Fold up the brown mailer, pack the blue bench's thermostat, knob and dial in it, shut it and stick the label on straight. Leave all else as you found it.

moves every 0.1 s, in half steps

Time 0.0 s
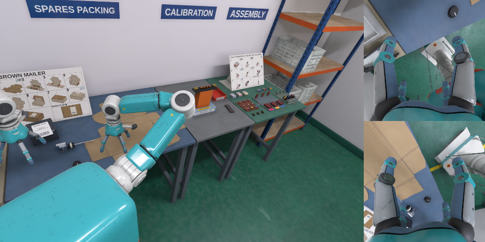C538 R445679424501600500434501425126t500427623i572500623m500572623r428500623e516611419 L370661385501600499566500575126t500573623i573500623m500427623r427500623e336622323

R502498498 L502498498
R502492498 L502492498
R500478500e500476496 L502478498e504472496
R500468500e498460496 L500466500e504454494
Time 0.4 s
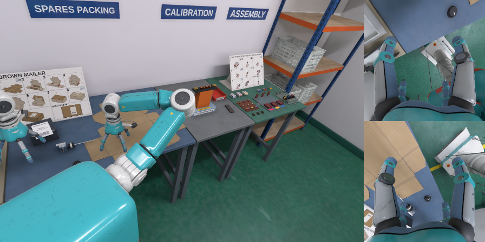C538 R445676424501600500434501425126t500427623i572500623m500572623r428500623e516609418 L370657385501600499566500575126t500573623i573500623m500427623r427500623e336620322

R502472498e498458494 L500470500e504458494
R502486498e496468492 L500488498e502478496
Re496482492 L500496500
hold
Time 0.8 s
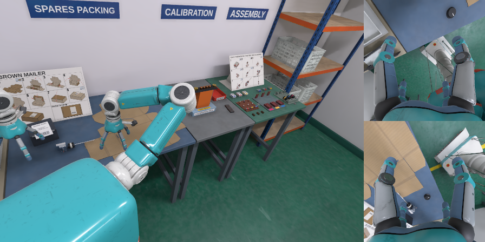C538 R445673424501600500434501425126t500427623i572500623m500572623r428500623e515602416 L369655385501600499566500575126t500573623i573500623m500427623r427500623e337614321

hold
hold
hold
B499500503
B496500509
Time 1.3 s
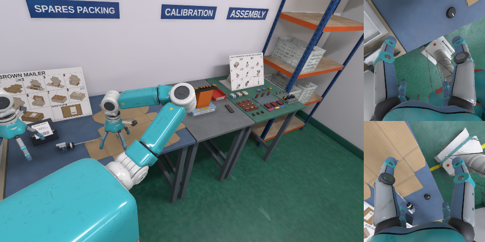C538 R445673424501600500434501425126t500427623i572500623m500572623r428500623e515602416 L370655385501600499566500575126t500573623i573500623m500427623r427500623e337614321

B493500519
B489500528
R500496498 B486501536
L500498498 B483502544
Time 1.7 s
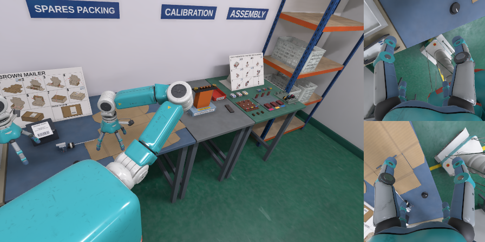C538 R441673422501600500439501420126t500427623i572500623m500572623r428500623e511602419 L368655378501600499561500579126t500573623i573500623m500427623r427500623e340614313

R500498500 L498498498 B480503552
B478503562
B476504574
R498498500 B473505584
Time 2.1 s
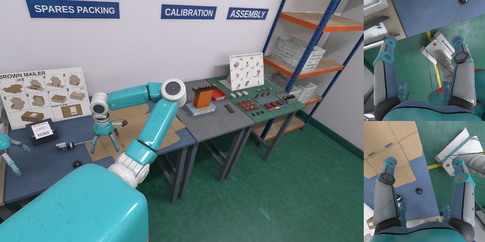C538 R435673417501600500450501414126t500427623i572500623m500572623r428500623e504602423 L368655364501600499550500586126t500573623i573500623m500427623r427500623e348614296

L500498498 B471505595
B470506601
R498498499 B470507606
B469508609
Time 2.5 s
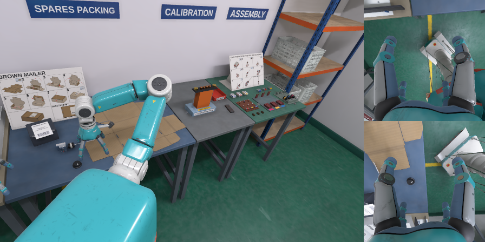C538 R422673408501600501469501405126t500427623i572500623m500572623r428500623e489602429 L368655342501600500531500595126t500573623i573500623m500427623r427500623e363614271

L498498499 B468509611
B467511611
B467513610
B467514609
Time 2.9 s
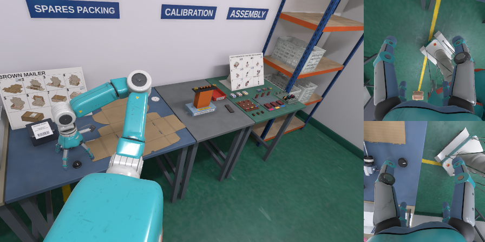C538 R409673395501600501493501400126t500427623i572500623m500572623r428500623e468602432 L373655318501600500507500600126t500573623i573500623m500427623r427500623e384614248

B467516607
B468518605
B469520601
B470521598
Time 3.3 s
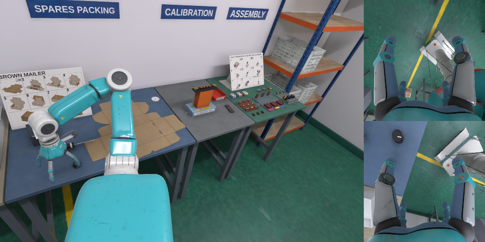C538 R400673380501600501515501401126t500427623i572500623m500572623r428500623e450602429 L382655297501600500485500599126t500573623i573500623m500427623r427500623e409614231

B472523593
B474524587
R500498500 B476526581
B478527574
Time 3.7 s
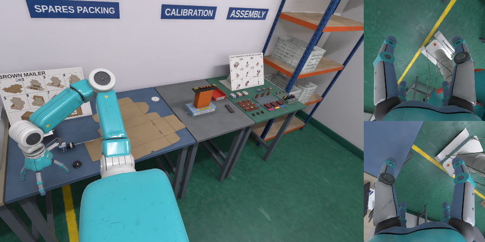C538 R395673368500600501532501405126t500427623i572500623m500572623r428500623e435602425 L391655282501600500468500595126t500573623i573500623m500427623r427500623e430614222

B481529567
L499498503 B484530559
R500498500 B487531551
B490532542
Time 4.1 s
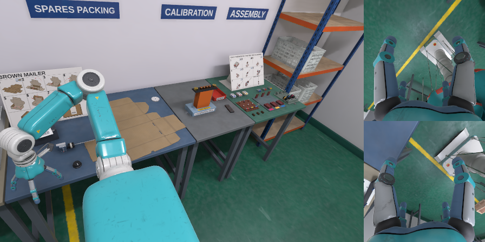C538 R392673360500600501542501409126t500427623i572500623m500572623r428500623e426602420 L398655275501600500458500591126t500573623i573500623m500427623r427500623e442614219

R501498502
hold
R501498502 L501498502
hold
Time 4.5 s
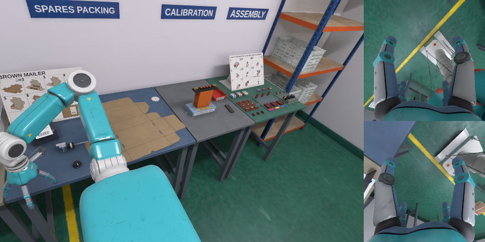C538 R390673356500600501546501411126t500427623i572500623m500572623r428500623e422602418 L399655271501600500454500589126t500573623i573500623m500427623r427500623e446614217

L503496503
hold
hold
hold
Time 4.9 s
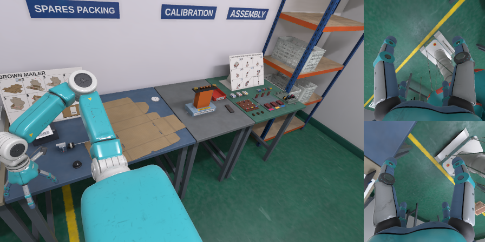C538 R390673356500600501546501411126t500427623i572500623m500572623r428500623e422602418 L399655271501600500454500589126t500573623i573500623m500427623r427500623e446614218

hold
hold
B499500499
B495500495
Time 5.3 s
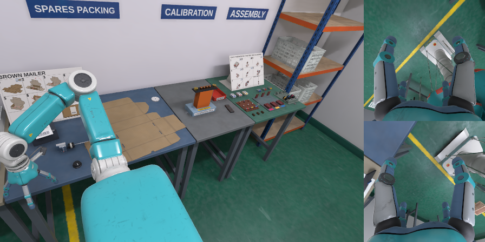C538 R390673355500600501547501411126t500427623i572500623m500572623r428500623e421602418 L400655271501600500454500589126t500573623i573500623m500427623r427500623e447614218

B486500488
B477500480
B468499481
B459499469
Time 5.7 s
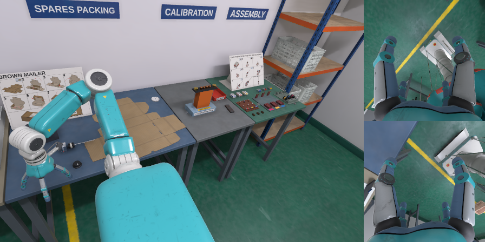C538 R402673365500600501542501409126t500427623i572500623m500572623r428500623e437602425 L407655280501600500458500591126t500573623i573500623m500427623r427500623e451614224

R503498503 L501498502 B452498459
L504496504 B446498451
R504496503 L504496503 B440498441
B436498435
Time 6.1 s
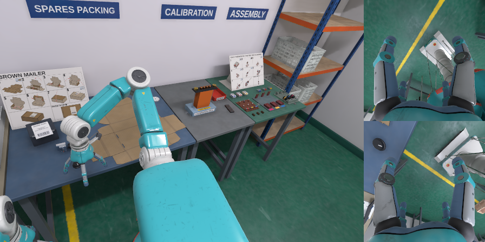C538 R432673384501600501531501405126t500427623i572500623m500572623r428500623e473602440 L427655299501600500469500595126t500573623i573500623m500427623r427500623e465614238

B434497429
R501498502 L500498500 B433498423
B433498417
B435498417
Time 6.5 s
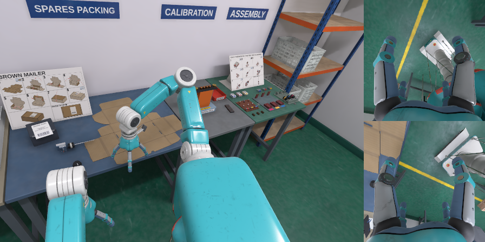C538 R472673404501600501517501401126t500427623i572500623m500572623r428500623e521602453 L454655320501600500483500599126t500573623i573500623m500427623r427500623e483614255

L500498500 B438498419
B443498420
B450498425
R499498499 B457497431
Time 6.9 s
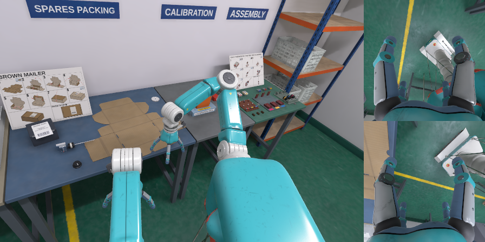C538 R510673417500600501503501400126t500427623i572500623m500572623r428500623e566602459 L481655337501600500497500600126t500573623i573500623m500427623r427500623e500614268

B464497438
B473497445
R498498499 L498498499 B482497453
B491496465
